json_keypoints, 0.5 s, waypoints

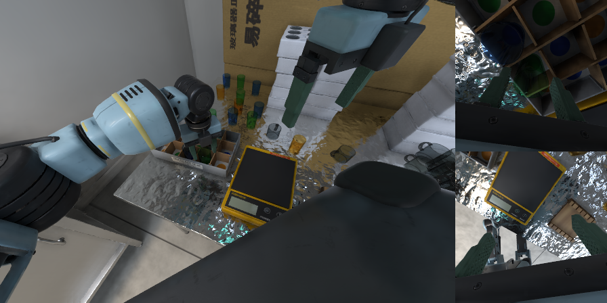R 327 -257 323, 0 0 -100, 0 -100 0, 110. L 518 -98 74, -1 1 -100, 2 -100 -1, 57. Base. Head -26 52. Camera 204 -33 473, 56 -27 -79, -43 -90 0
{"right": {"points": [327.2, -257.3, 443.3, 327.3, -192.3, 323.3, 327.1, -322.3, 323.2]}, "left": {"points": [519.0, -99.3, 194.0, 519.0, -136.1, 73.5, 517.7, -59.2, 74.6]}, "base": [0.0, 0.0, 0.000], "head": [-0.449, 0.904]}

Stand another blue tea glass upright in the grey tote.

{"right": {"points": [386.8, -262.2, 409.2, 386.5, -223.3, 289.3, 387.1, -300.9, 289.2]}, "left": {"points": [510.6, -67.5, 240.1, 510.5, -104.4, 119.7, 509.2, -27.5, 120.7]}, "base": [-0.3, -0.1, 0.000]}
